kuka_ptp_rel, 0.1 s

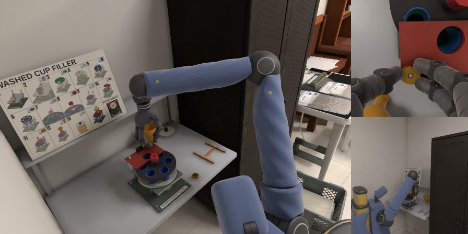R joints 155 17 -124 98 -75 58 66, 654 -63 172, -1 0 -100, -5 100 0, 16, tips 0 -21 176, 15 15 177, -15 19 178. Torso joints 227. Base. Camera -143 290 838, 71 -45 -54, -58 -81 -10

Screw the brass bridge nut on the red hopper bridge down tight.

PTP_REL {A1 0.49, A2 -0.22, A3 -0.55, A4 0.19, A5 0.81, A6 0.17, A7 8.20}
GRIP(0.6)
SET_torso({t1 -0.9})
